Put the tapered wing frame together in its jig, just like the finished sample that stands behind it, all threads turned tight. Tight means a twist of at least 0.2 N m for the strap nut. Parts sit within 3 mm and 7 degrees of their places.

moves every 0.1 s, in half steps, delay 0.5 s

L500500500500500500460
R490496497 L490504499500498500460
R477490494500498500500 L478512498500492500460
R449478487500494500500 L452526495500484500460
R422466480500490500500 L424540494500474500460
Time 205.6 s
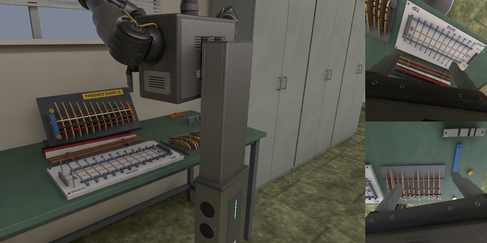C517 R511578656500600500562500578110e561473645 L453555546501600500438500421110e408453517

R400458476500488500500 L404552492500468500460
R392456473500488500500 L397556490500466500460
R402460476500490500500 L397556490500466500473
R420466480500492500500 L398554492502464500500
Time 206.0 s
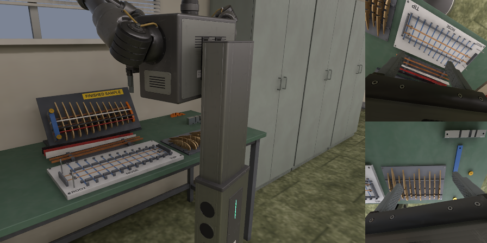C517 R509577655500600500562500579110e559472645 L451557546500600500441500419083e407454517

R443474486500494500500 L402554492500464502500e448544459
R463482490500496500500 L402556492500466502500e456544461
R480490496 L400556494500466502500
R492496499500498502500 L398556494500464502500
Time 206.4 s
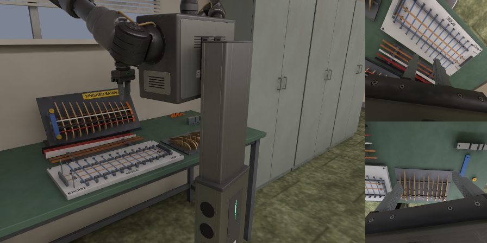C517 R489569651500600500555500583110e543465644 L432567545501600500460500408025e395463512

L398554492500464502500
L398556492502464500500
L398556492502464500500
L398556492500466502500
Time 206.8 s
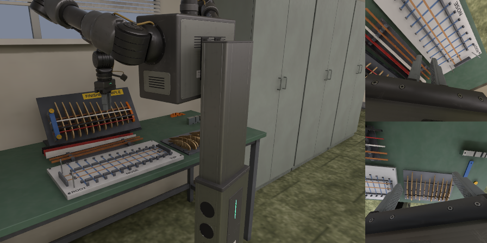C517 R478564648501600500552499585110e531461641 L412578544501600500483500401020e384473503

L398556492500466502500
L402556494500466500500
L398556494502464500500
L398556494502464502500
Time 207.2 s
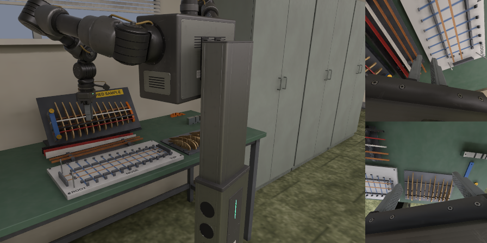C517 R478564648500600500551500586110e530460641 L391589542501600500508500400020e376483496

L400554494500464502500e498568504
L402554494500466502500
L412550495500468500500
L424544498502474502500
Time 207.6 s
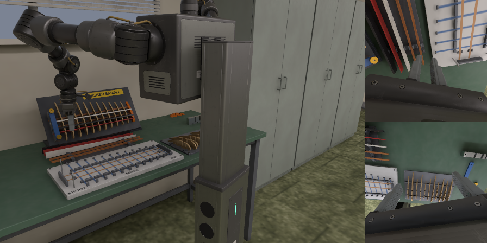C517 R478564648500600500551500586110e530460641 L371601541501600499531499405020e373493492

L446530501502480502500
L466520501502488502500
L482510502500492500500
L494504501
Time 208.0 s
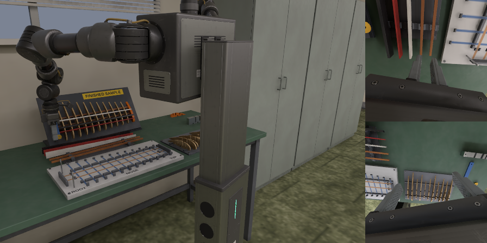C517 R478564648500600500551500586110e530460641 L351612539501600499553499415020e372506492

hold
hold
L502500502
L511502507
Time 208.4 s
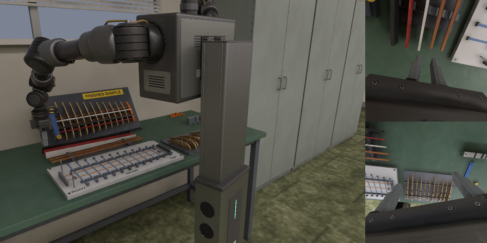C517 R478564648500600500551500586110e530460641 L340618539500600500564500423020e375515497

L527504515
L552506527
L573508538
L586512547
L593512550
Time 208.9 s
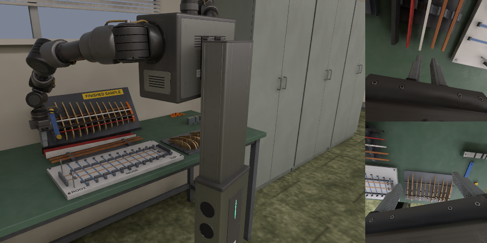C517 R478564648500600500551500586110e530460641 L340618539500600500564499424020e376516498

L595514550
L593514550
L595514552
L595514550
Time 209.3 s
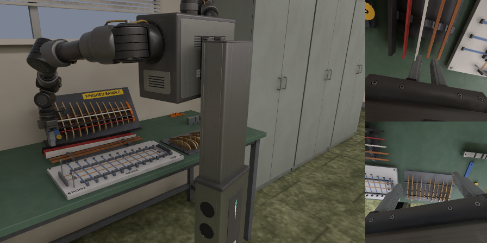C517 R478564648500600500551500586110e530460641 L349619544500600500564500424020e376516499

R500500500 L592512547
L586512547
L576510542
L561510532
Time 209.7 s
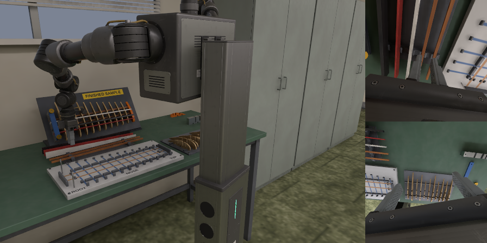C517 R478564648500600500551500586110e530460641 L368622554500600500565500424020e380517505

L542506520
L525504513502502502500
L512502505
L504500500500500500500
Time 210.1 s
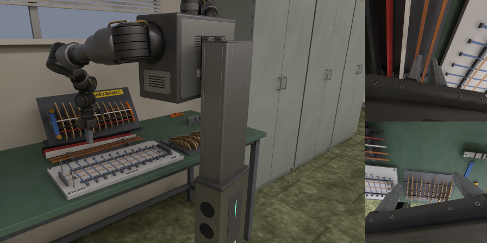C517 R478564648500600500551500586110e530460641 L386625564500600500565499424020e386520514

hold
L500500500
hold
L500508500
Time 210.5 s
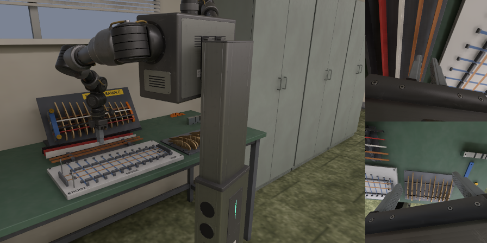C517 R478564648500600500551500586110e530460641 L395626569500600500564500423020e391522518

L500518500
L502530500
L502538500
L500538500
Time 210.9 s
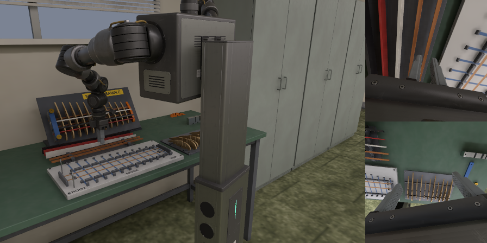C517 R478564648500600500551500586110e530460641 L396626569500600500564500424020e391522519

L500532498
L500520500
hold
hold
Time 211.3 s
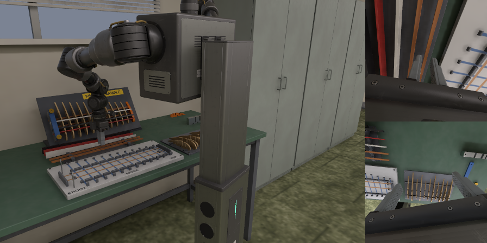C517 R478564648500600500551500586110e530460641 L396629569500600500564500423020e392524519

hold
L498498500500500500480
hold
L500500498
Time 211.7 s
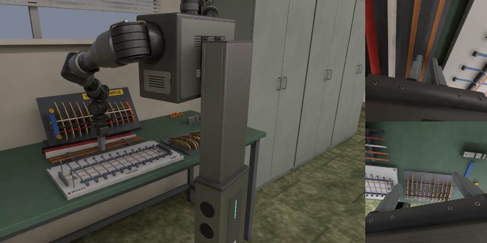C517 R478564648500600500551500586110e530460641 L396636569500600500564500423020e395529520

hold
hold
L500500500
hold
hold
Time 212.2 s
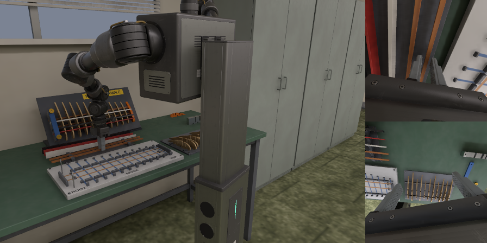C517 R478564648500600500551500586110e530460641 L396636569500600500564500423012e395529520

L500488500
L502472498
L509454487
L523446468
L540442446
L556446427
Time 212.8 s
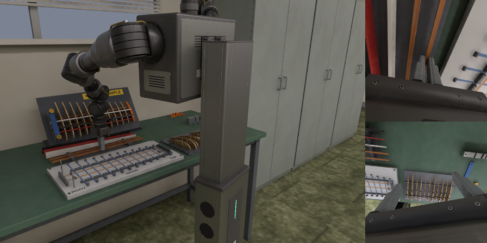C517 R478564648500600500551500586110e530460641 L396636569500600500564500423007e395529520

L565450418
L567454414
L569466413
L569484413
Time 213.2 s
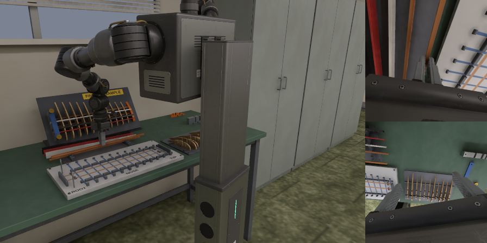C517 R478564648500600500551500586110e530460641 L399627565500600500564500423007e390523517

L567516416
L562544422500500500500
L551556437e508552497
L537554453
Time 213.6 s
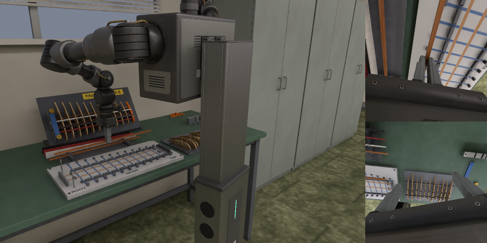C517 R478564648500600500551500586110e530460641 L412617549500600500564501424007e382517508

L521542476
L511530489
L502516496
L500506498
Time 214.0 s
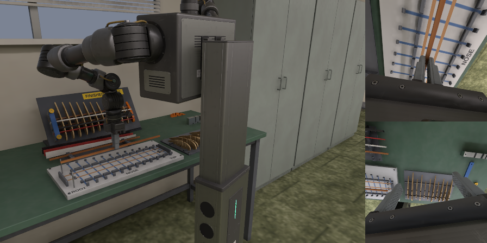C517 R478564648500600500551500586110e530460641 L425621533500600500565500424007e380521504

hold
hold
hold
L500502498
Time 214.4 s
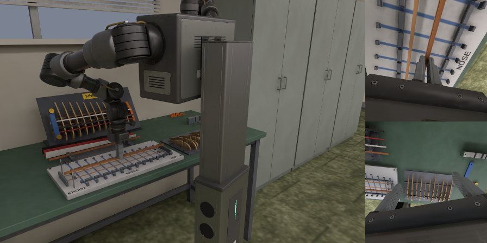C517 R478564648500600500551500586110e530460641 L428629528500600500565500424007e382529504

L500506498
L500512498
L500516500
L500520500
L500520500
L500518498
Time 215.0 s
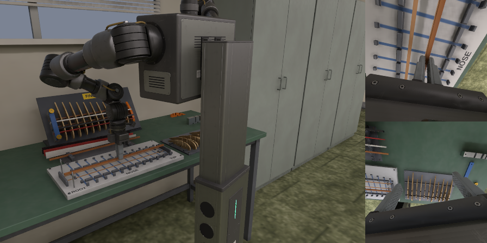C517 R478564648500600500551500586110e530460641 L428630528500600500565500424007e382530504

L500516500
L500514500
hold
L502504500
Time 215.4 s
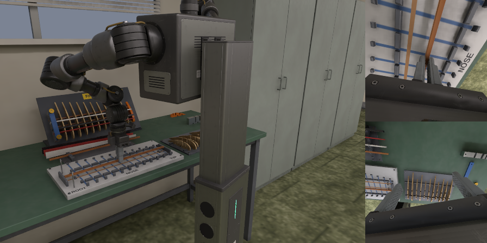C517 R478564648500600500551500586110e530460641 L428633528500600500565500424007e382532503

hold
hold
L500502500500500498510
L500502500500500498507
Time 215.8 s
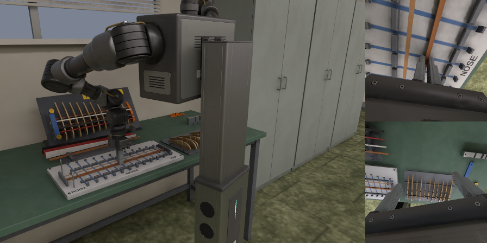C517 R478564648500600500551500586110e530460641 L428636528500600500564500424007e383535503

hold
L500502498500500500500
L500496500
L500482500
L495468510
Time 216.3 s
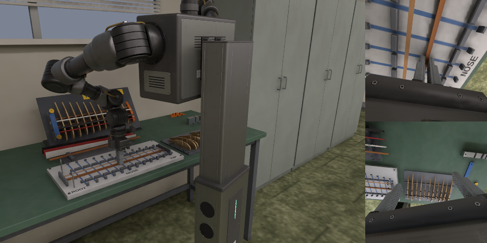C517 R478564648500600500551500586110e530460641 L428636528500600500564500423007e383535503

L484460520
L464464543500500500506
L445476567
L431486583
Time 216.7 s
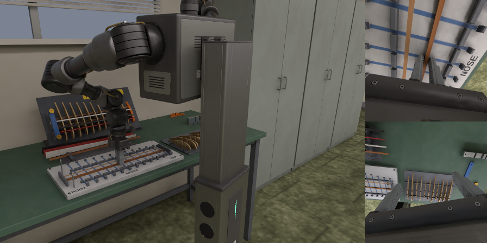C517 R478564648500600500551500586110e530460641 L428636528500600500564500423014e383535502

L427490589
L426488591
L429488589500500500500
L428488591
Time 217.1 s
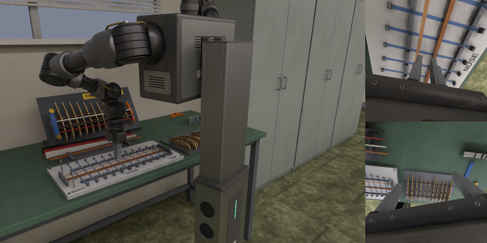C517 R478564648500600500551500586110e530460641 L424629534500600500564500423020e381529503

L427490589
L433490582
L443492569
L459494550
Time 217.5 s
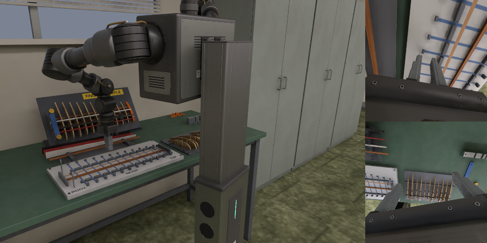C517 R478564648500600500551500586110e530460641 L409627551500600500564500423020e383524507

L472496533
L484496518
hold
hold
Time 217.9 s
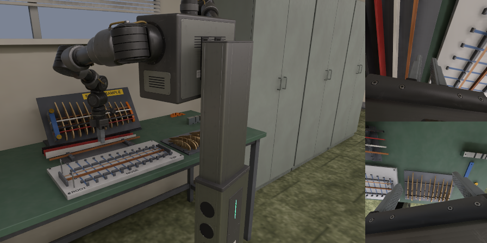C517 R478564648500600500551500586110e530460641 L396624569501600500564499423020e389522517

hold
hold
L500510500
L502522502
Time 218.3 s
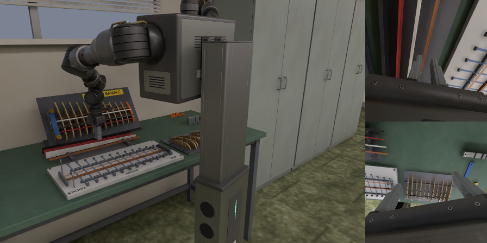C517 R478564648500600500551500586110e530460641 L390624575500600500564500423020e395522523

L502534502
L502540504
L500542502
L500538500
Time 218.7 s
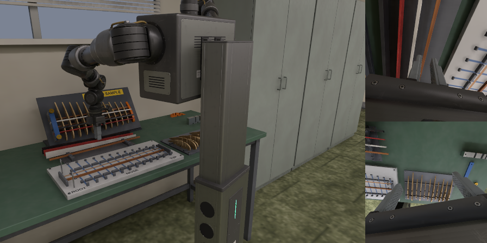C517 R478564648500600500551500586110e530460641 L390624575500600500564500423020e395522523

L500528500
L500520500500500500500
hold
hold
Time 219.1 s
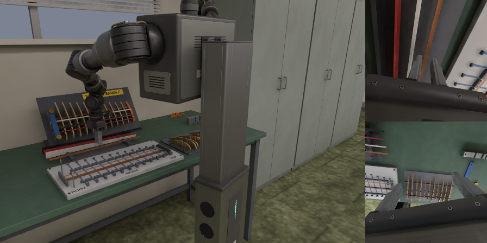C517 R478564648500600500551500586110e530460641 L391631575500600500564500423020e398527524

hold
L500500500500500500480
hold
hold
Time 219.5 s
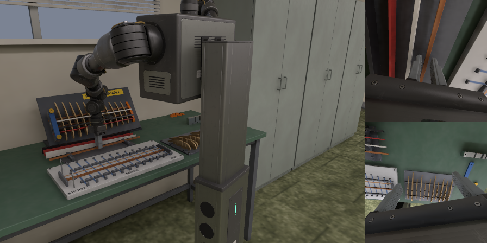C517 R478564648500600500551500586110e530460641 L390636575500600500564500423020e401532525

hold
hold
hold
hold
hold
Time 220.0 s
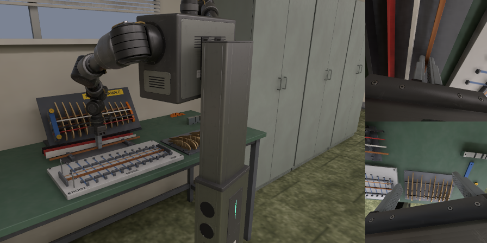C517 R478564648500600500551500586110e530460641 L391636575500600500564500423007e402532526

L500486498
L500472498
L500452496
L507444489
L526444466
L548452439
L562462422
L567468416
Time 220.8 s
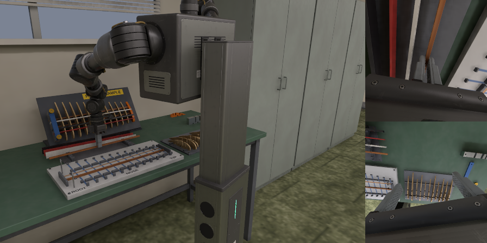C517 R478564648500600500551500586110e530460641 L391634575500600500564500423007e400530525

L567472414e464478458
L567476416
L569480415
L567488416500500500500
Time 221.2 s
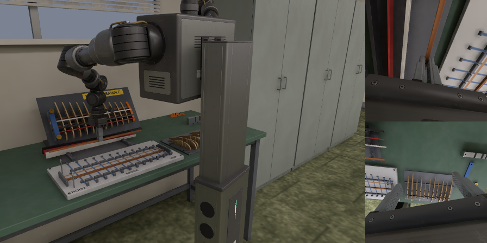C517 R478564648500600500551500586110e530460641 L395623569500600500564500423007e390521518

L560514426
L546542440
L528560465
L511560487
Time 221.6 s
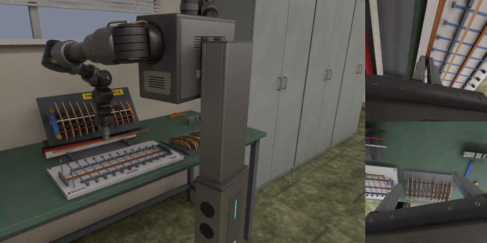C517 R478564648500600500551500586110e530460641 L409617553500600500564500423007e382516509

L502548498
L500532500
L500516500500500500500
hold
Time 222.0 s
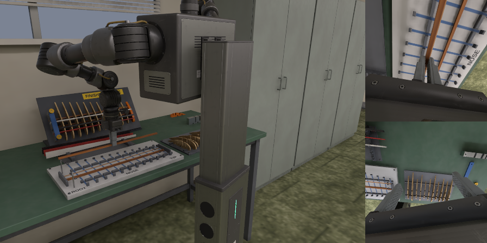C517 R478564648500600500551500586110e530460641 L420619538500600501564501423007e380520504

hold
hold
L500504500
L500508498
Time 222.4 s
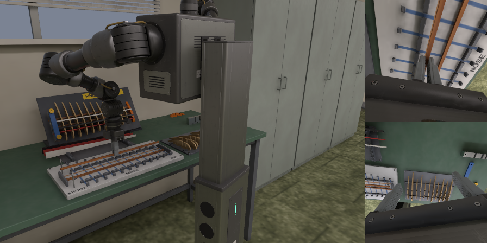C517 R478564648500600500551500586110e530460641 L421629536500600500564500423007e381528504

L502514498
L500518500
L500520500
L500520500
L502518500
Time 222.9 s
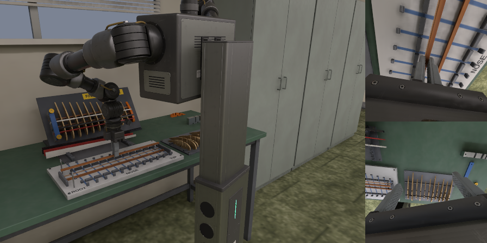C517 R478564648500600500551500586110e530460641 L422630536500600500564500423007e382529504

L500514500
L500508500
hold
hold
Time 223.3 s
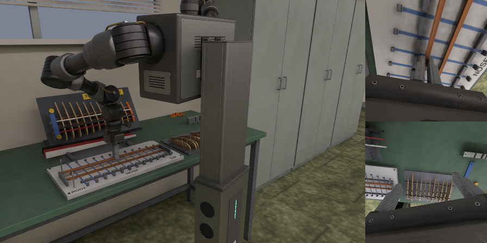C517 R478564648500600500551500586110e530460641 L422633536500600500564500423007e382531504

L500502498500500500510
L500502498500500500507
hold
hold
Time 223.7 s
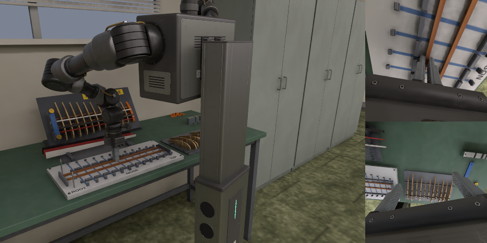C517 R478564648500600500551500586110e530460641 L422636536500600500564500423007e383533503

L500496500
L500486500
L500474500
L498462500
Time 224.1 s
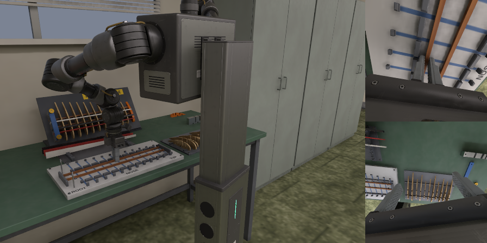C517 R478564648500600500551500586110e530460641 L422636536500600500564500423016e383533503

L500454500
L500450500
L500458500
L500468500
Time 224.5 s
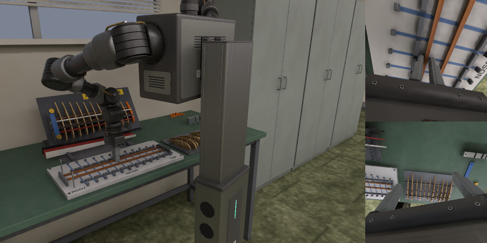C517 R478564648500600500551500586110e530460641 L422635536500600500564500423014e383533503

L500482500
hold
hold
hold
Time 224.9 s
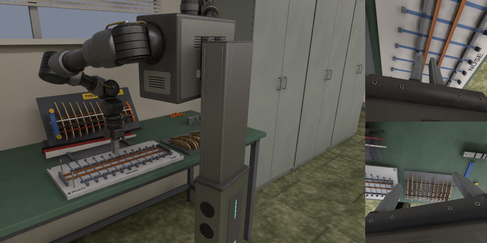C517 R478564648500600500551500586110e530460641 L422626536500600500564500423014e381527504

L500500500 B500500499
B500500494
B500500488
B500500481
B500500475
R504500500 B500500468
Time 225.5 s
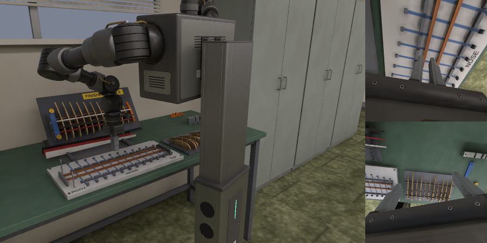C517 R478564648500600500551500586110e530460641 L422622536500600500564500423014e380524504

B500500463
B500500457
L502500502 B500500451
R502500500 B500500446
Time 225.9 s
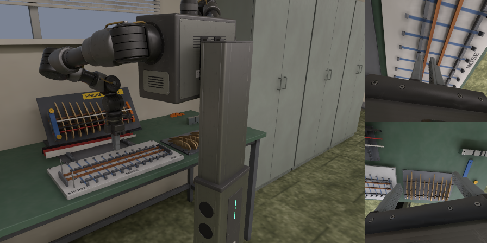C517 R482564649500600500554500584110e535460641 L423623539500600500562500421014e380524508

B500500442
B500500436
B500500432
B500500427
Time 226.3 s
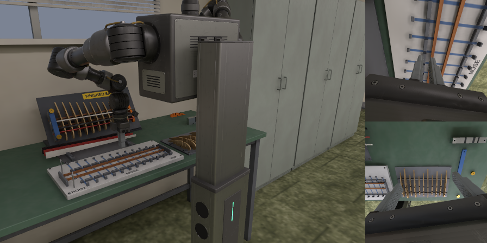C517 R499564652500600500563500578110e550460638 L428623549500600500553500415014e383524522

R502500498 B500500425
B500500421
B500500420
B500500417
